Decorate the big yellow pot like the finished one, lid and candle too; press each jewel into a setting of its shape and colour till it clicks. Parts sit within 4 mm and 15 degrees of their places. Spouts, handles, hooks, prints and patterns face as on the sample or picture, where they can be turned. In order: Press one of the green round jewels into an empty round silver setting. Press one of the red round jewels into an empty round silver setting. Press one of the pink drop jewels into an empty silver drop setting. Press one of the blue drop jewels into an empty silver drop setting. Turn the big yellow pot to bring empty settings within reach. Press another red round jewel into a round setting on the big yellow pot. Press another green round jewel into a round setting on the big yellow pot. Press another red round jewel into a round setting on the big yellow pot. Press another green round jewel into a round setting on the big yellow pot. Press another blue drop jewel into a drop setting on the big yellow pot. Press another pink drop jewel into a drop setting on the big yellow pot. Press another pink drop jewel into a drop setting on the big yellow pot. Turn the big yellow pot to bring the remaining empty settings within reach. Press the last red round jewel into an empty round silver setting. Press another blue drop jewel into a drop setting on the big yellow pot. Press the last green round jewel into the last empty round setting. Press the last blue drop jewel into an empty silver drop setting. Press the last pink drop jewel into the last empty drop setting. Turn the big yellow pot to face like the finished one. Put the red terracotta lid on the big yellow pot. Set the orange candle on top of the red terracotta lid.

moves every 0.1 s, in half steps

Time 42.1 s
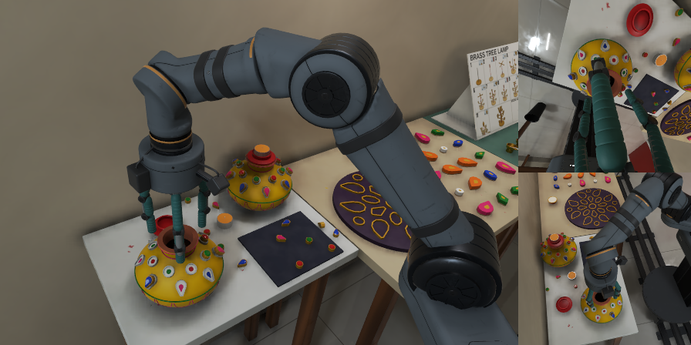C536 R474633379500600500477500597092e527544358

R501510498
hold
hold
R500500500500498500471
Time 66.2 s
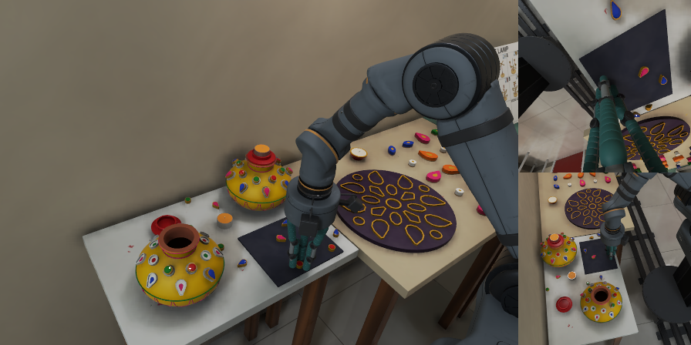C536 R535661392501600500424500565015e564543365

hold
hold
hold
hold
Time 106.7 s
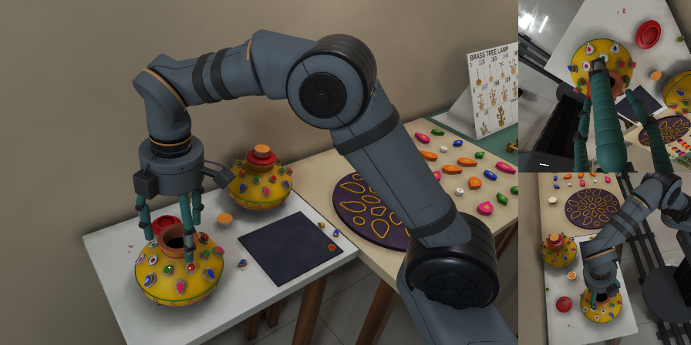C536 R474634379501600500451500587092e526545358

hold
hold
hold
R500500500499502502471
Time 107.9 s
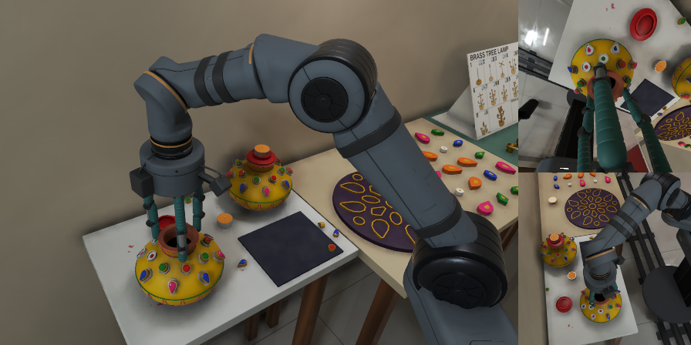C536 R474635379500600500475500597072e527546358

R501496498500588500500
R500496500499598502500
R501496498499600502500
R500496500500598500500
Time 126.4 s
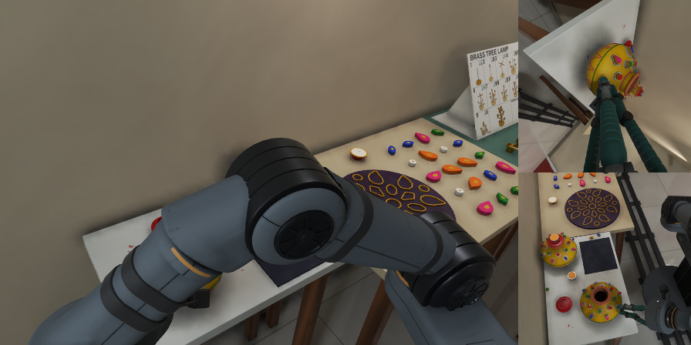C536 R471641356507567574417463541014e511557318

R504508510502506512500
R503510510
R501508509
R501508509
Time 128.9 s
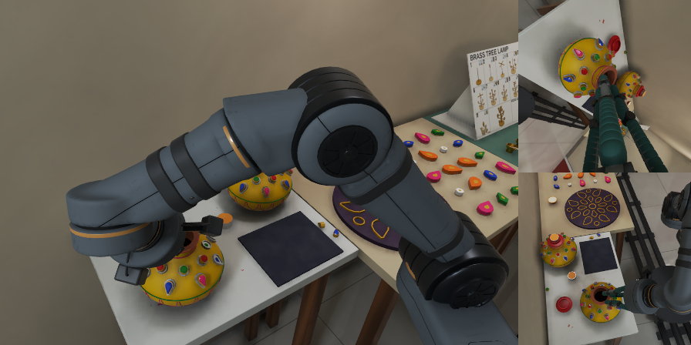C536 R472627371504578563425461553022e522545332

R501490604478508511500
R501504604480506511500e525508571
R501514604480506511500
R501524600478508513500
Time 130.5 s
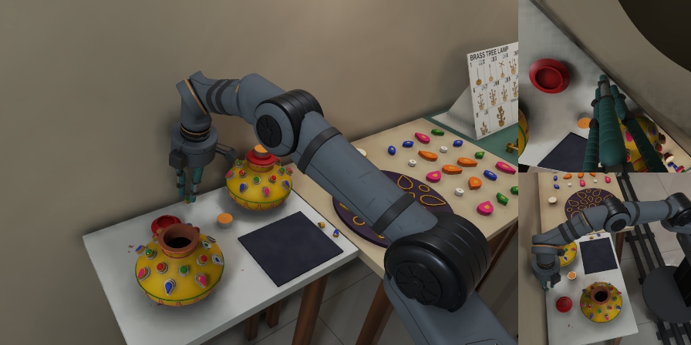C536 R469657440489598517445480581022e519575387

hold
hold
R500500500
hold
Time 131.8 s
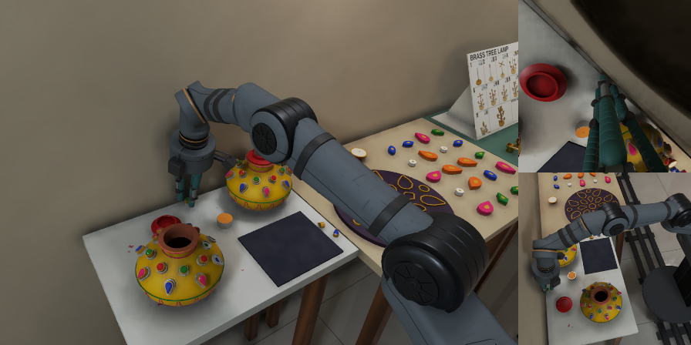C536 R468663442488598517445479581022e517579388

R500502500
R500502500500500500500
hold
hold
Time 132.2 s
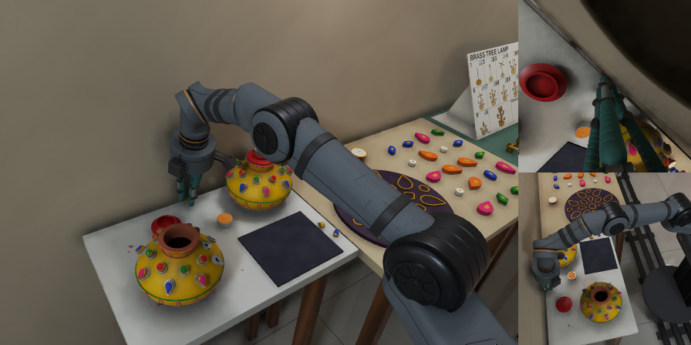C536 R468663442488598518445479581016e518579388

hold
hold
hold
R503496493500502500500
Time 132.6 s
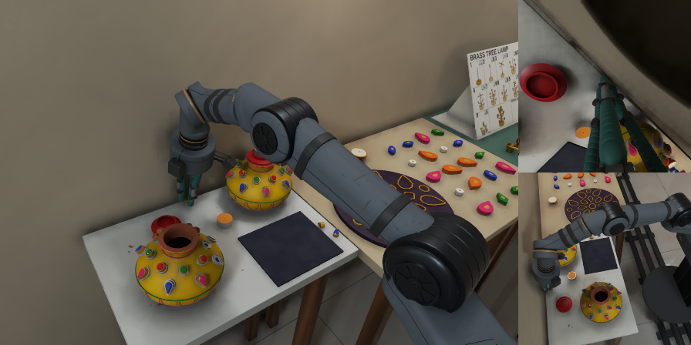C536 R468663442488598518445479581015e518579388

R510486476497504501500e520478489
R519474458495510507500e536460485
R529468445491522511500e552446478
R532466437486528514500e557442476
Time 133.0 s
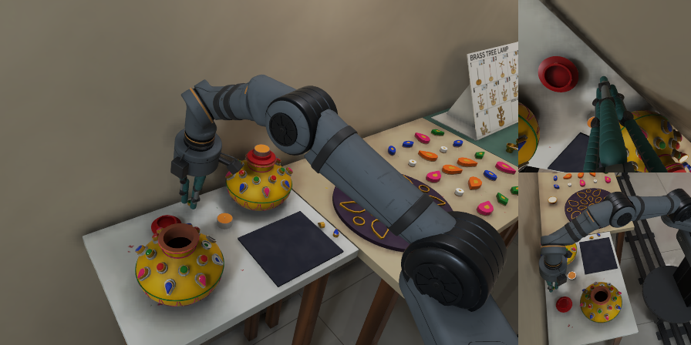C536 R471658434485598516454479586015e525570384

R531466433486530514500e557448471
R531466433486530514500e558450468
R533466434485530516500
R533466434483530515500
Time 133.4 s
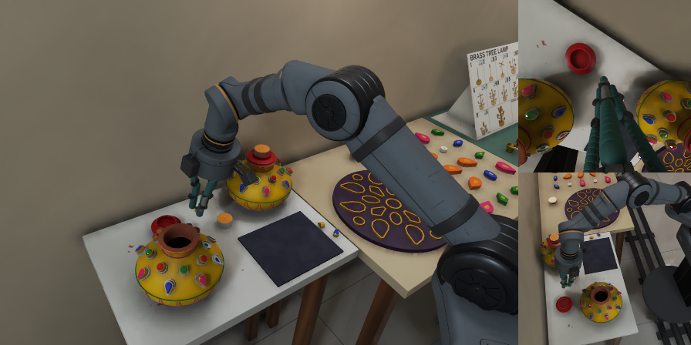C536 R478651419478597512476483596015e538559377

R531466433483530515500
R529466434486530514500
R527464433486530514500
R526466431486530514500
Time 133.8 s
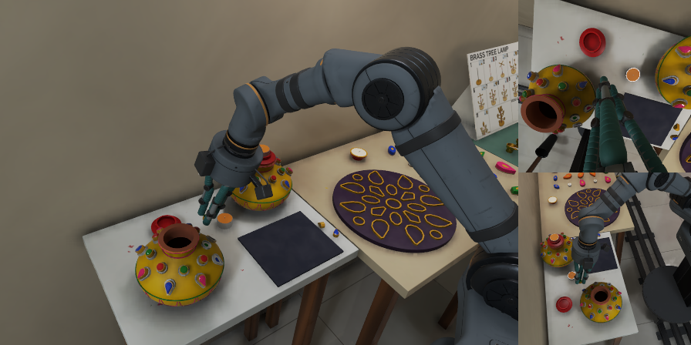C536 R485643405469595508501492600015e551549367

R524468430486530514500
R521472433486528514500
R515476435487526512500
R510484444490520509500
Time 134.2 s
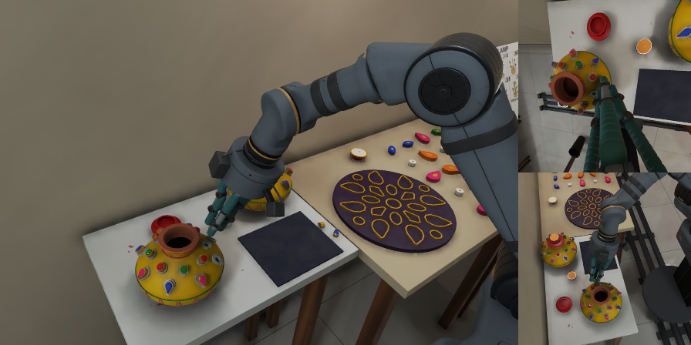C536 R490637390461592507523502597015e561541357

R503492456494510504500
R498498473
R496502488497500501500
hold
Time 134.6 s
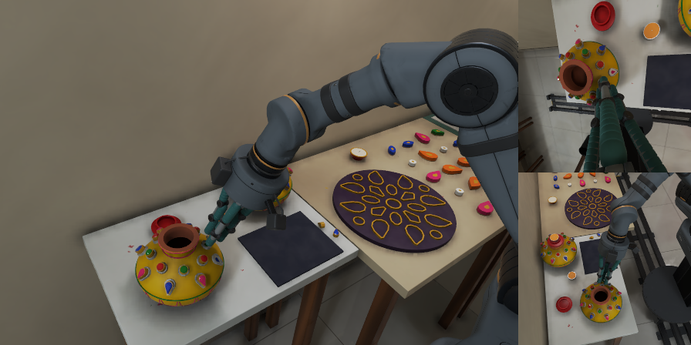C536 R490636384459591507527505596015e563539353

hold
hold
hold
R496506500499502497500
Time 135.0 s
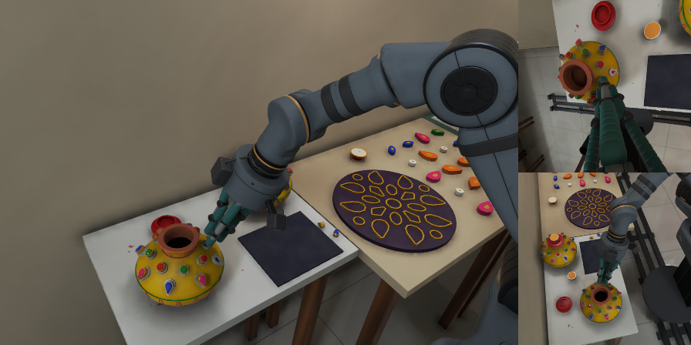C536 R490636383459591506527506596015e563539353

R489510500500502496500
R489512500
R494510500
R494510498
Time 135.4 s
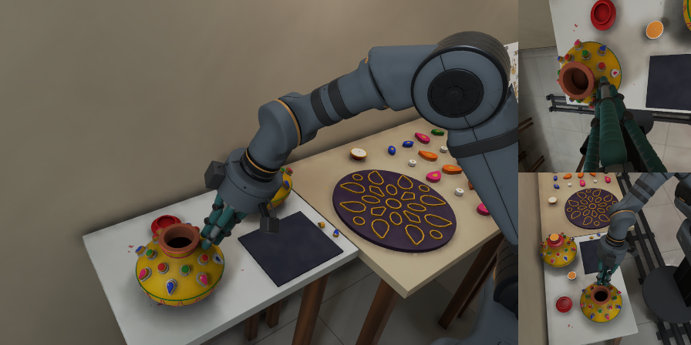C536 R488639383461592506528505596015e561540354

R493514497
R491520496
R488522497
R488524497
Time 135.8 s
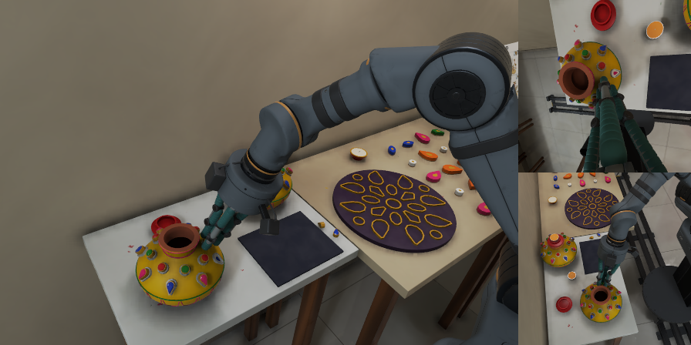C536 R488639383460591507528505596015e560540354

R488522497
R492516499
R494512500
R494510498
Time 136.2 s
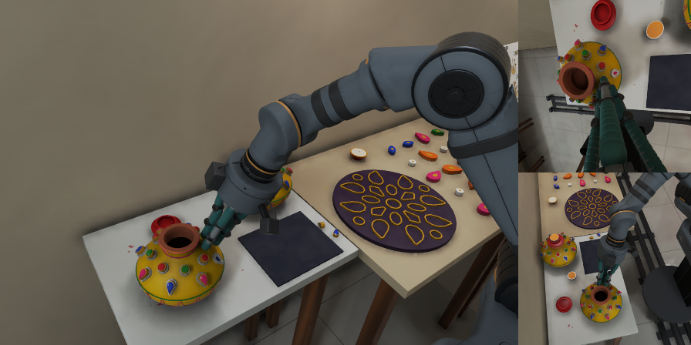C536 R488639383461592507528505596015e560540354

hold
R494510498
hold
R494508498498500499516
R496506498
R498500499
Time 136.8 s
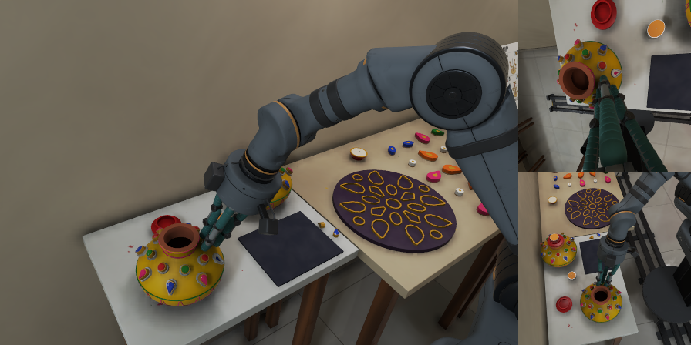C536 R488639383461592506528506596019e560540354

R500498500
R503494499
R518486503500498500500
R537482511501496498500
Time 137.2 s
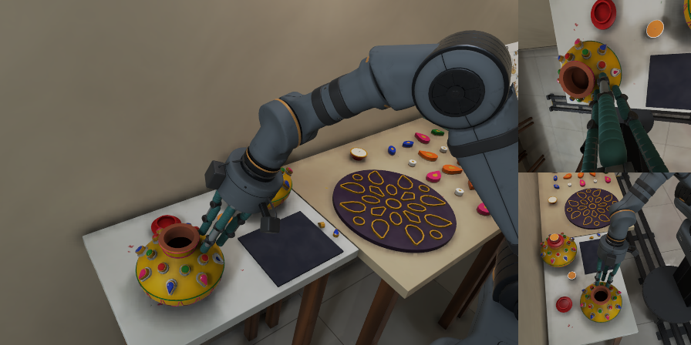C536 R489638383461592506528506596031e562539354

R561488525501490492500
R580500537503482488500
R590514543502478484500e531504519
R594520545502478484500e527510524
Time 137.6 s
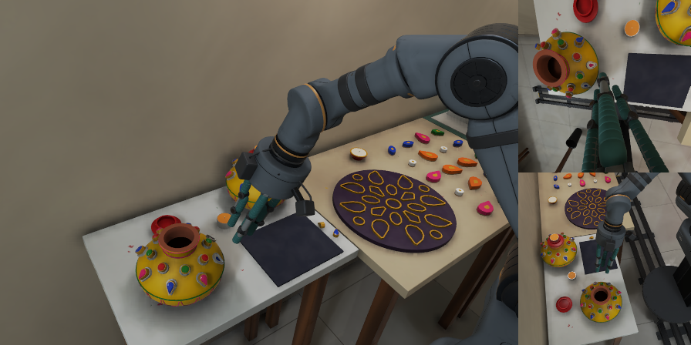C536 R505637390468595503517502599031e569538356

R595522547502478484500e523508529
R593524546503478482500e518506529
R593526546503476482500e518512531
R593528546503476482500e518514531
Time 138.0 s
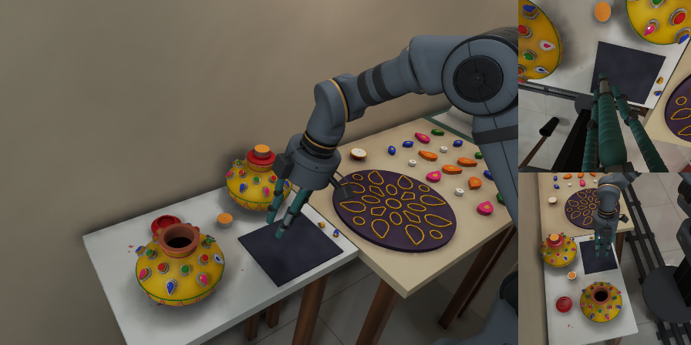C536 R525642400479598500499500600031e574540362

R595530547503478482500e517516533
R591530548503478482500
R589532547502478484500
R586532543502478484500
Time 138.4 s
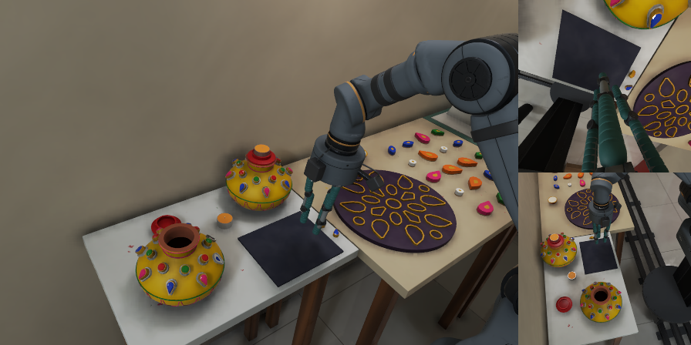C536 R545649411491600499482499598031e578543369

R576534537502482484500
R561532531503484488500
R539530522503490493500
R523528512
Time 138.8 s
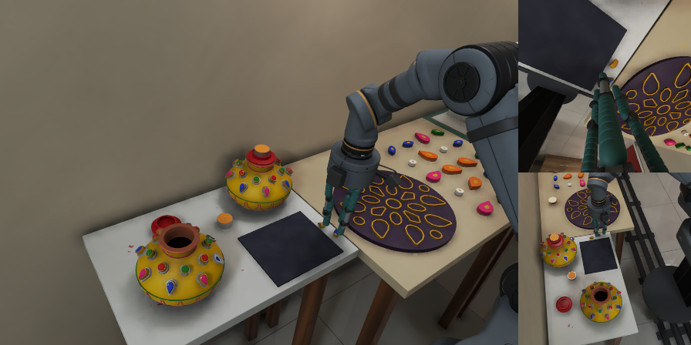C536 R558655417499600499471500596031e581547375

R509518504
hold
hold
hold
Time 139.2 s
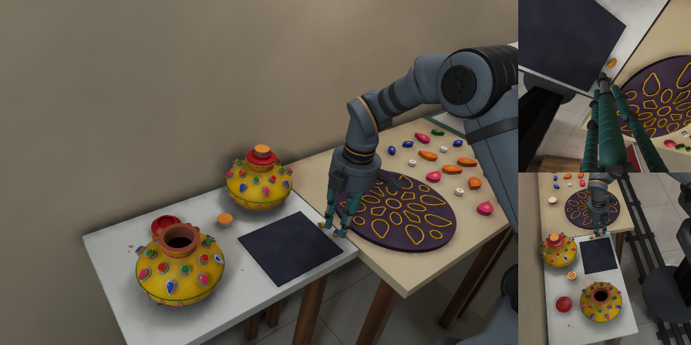C536 R560658418500600500471500596031e581548376

R500512504501502498493
R501524507501504498500
R500524504500504500500
R500516500
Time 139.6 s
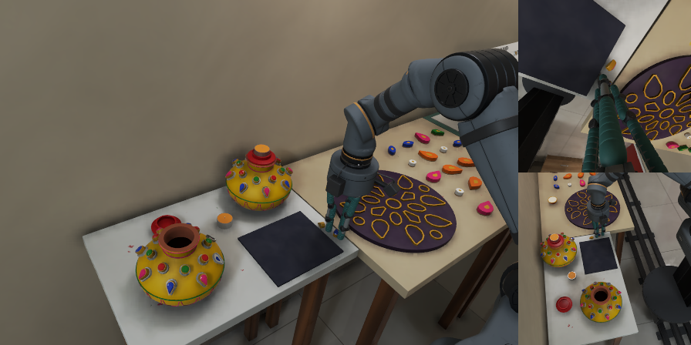C536 R560661419501600500473500596024e580550378

R501508498
hold
hold
R499500502500500500476
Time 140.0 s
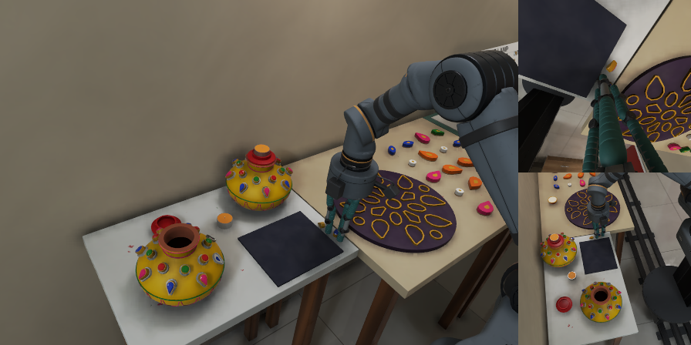C536 R560663419500600500473500596024e580551378

hold
hold
R502500501
hold
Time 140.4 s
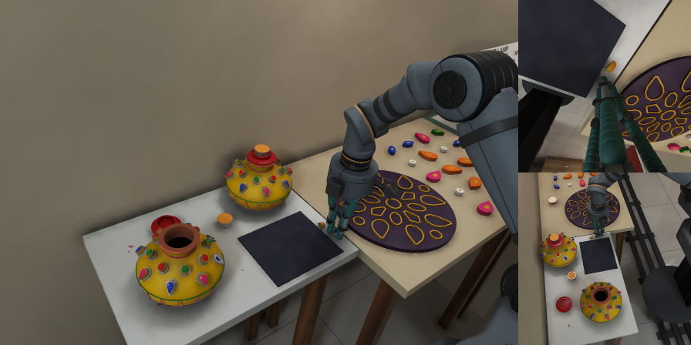C536 R560663419500600500473500596015e580551378

hold
hold
hold
R498498499
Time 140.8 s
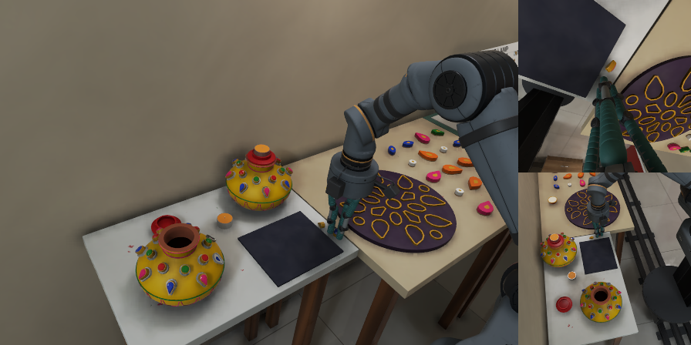C536 R560663419500600500473500596014e580551378

R489484491499504502500
R478468485496510505500
R468466478492520510500
R460472475488528514500
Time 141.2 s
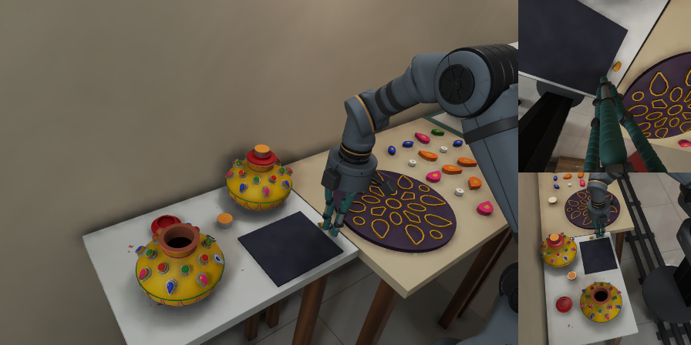C536 R555657415495600497484502599014e580548376

R456476471487530516500e506496490
R454478469487530516500
R455480467486532518500
R454482469486532518500
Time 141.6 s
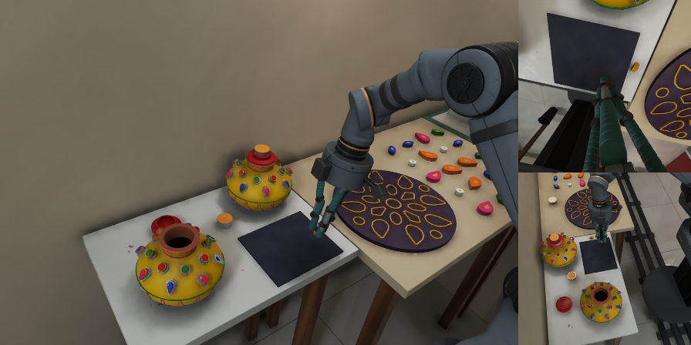C536 R545652409481598490507512599014e581546373

R454484469486532518500
R455484467486532518500
R455484467486532518500
R454484469487530516500
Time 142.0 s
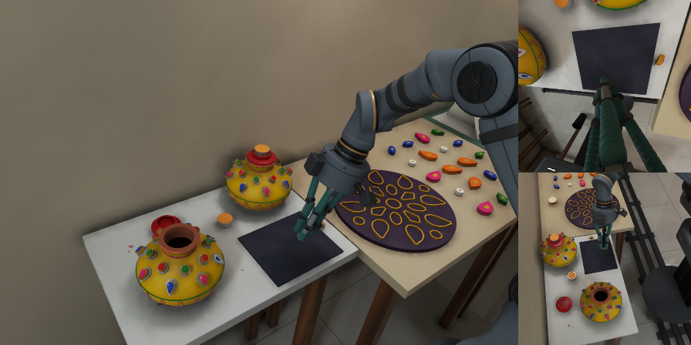C536 R536649402468594487525522594014e582545370

R453484468487532516500
R453484466486532518500
R453486466486530518500
R454486469486532518500
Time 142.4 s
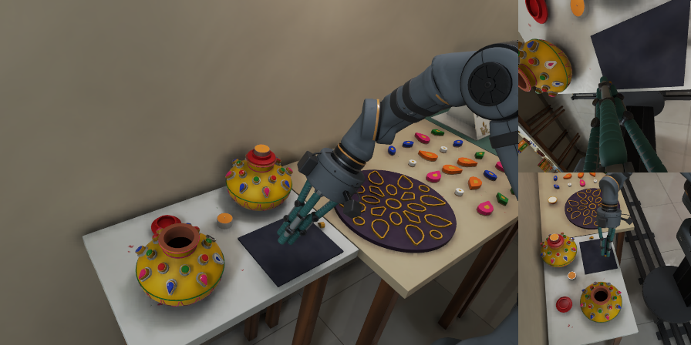C536 R525646394452587487545537581014e583543366

R453486468487532516500
R453486466489532517500
R453486466488532519500
R453486466486530518500
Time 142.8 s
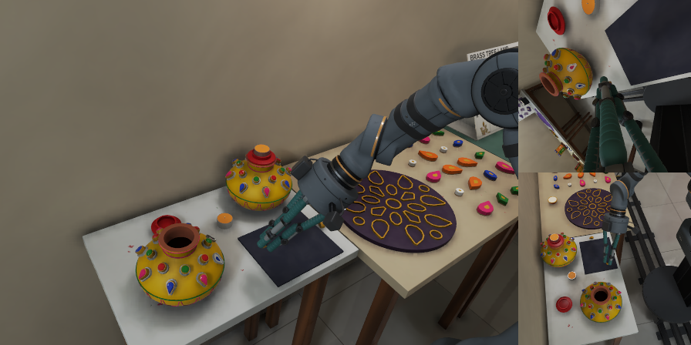C536 R516643388441580492556548567014e583542359

R451488467486530518500
R449490466487530516500e488498471
R451492467487532516500e482496475
R449496471487530516500e476502479
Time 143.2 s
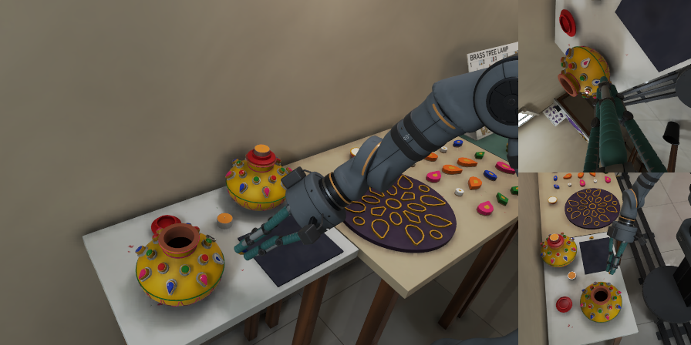C536 R504641380429571501564563545014e581542353

R456502480493520512500e475504488
R467506486498510506500e476506497
R479506494
hold
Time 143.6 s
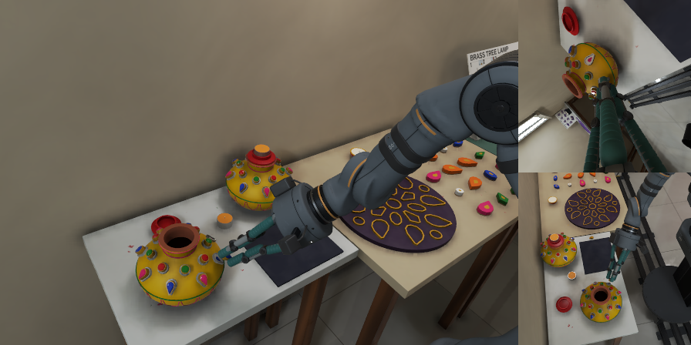C536 R497642377427568504564566539014e576543351

R500498500499500502500
hold
hold
R495502502493506501500
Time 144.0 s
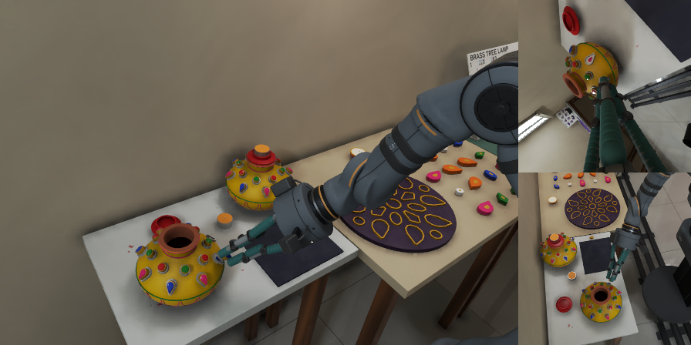C536 R498642377426568504564567538014e576543351

R493502501486510503500
R492502503484512502500
R492504503486512503500
R491504501
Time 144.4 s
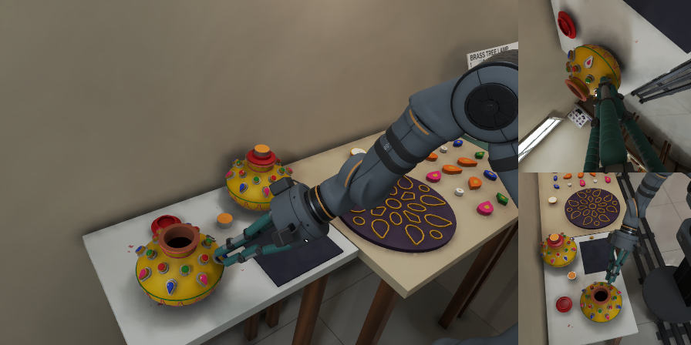C536 R496642378425566503565572525014e574544354

R491506501497502501500
R491508501
R489510500
R487512499
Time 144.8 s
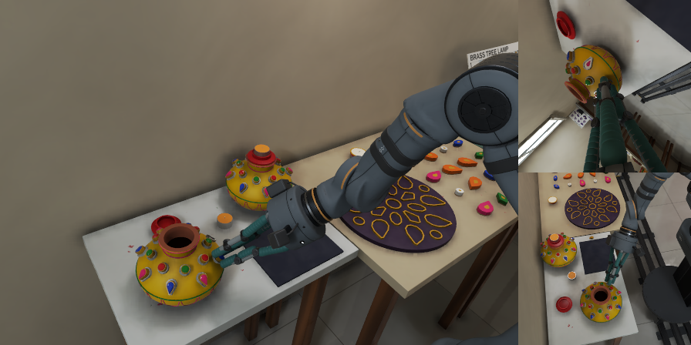C536 R495644378425566503565572524014e573545354

R485514500
R482514501
R485514500
R494508500
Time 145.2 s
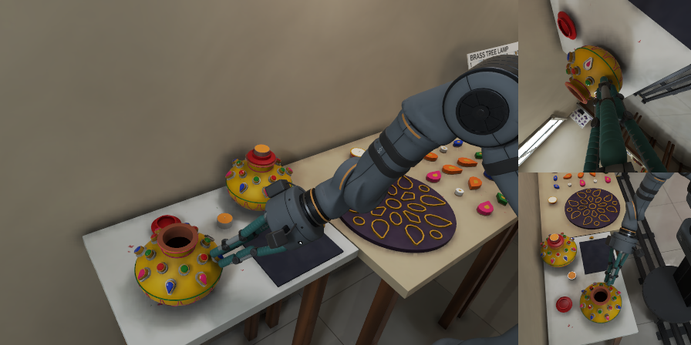C536 R494644378425566503564573524014e572546354

R501504498
R502502496
hold
hold
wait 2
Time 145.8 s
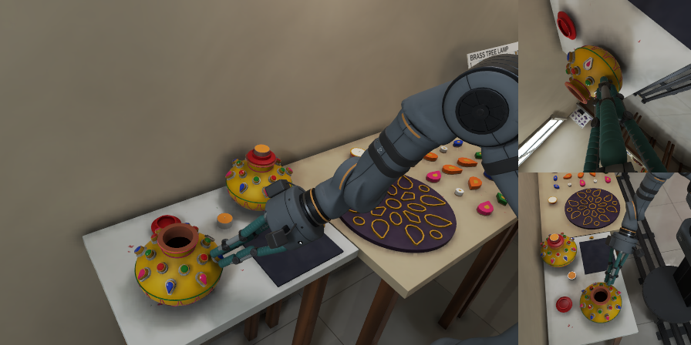C536 R494644378425566503565572524014e573545354

R501502498501498498515
hold
R501502498
hold
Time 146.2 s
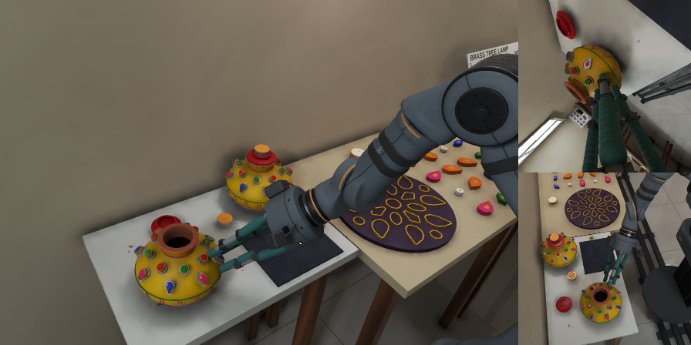C536 R494644378425566503565572525028e573545354

hold
hold
R509496504498500499500
R527488509499502497500
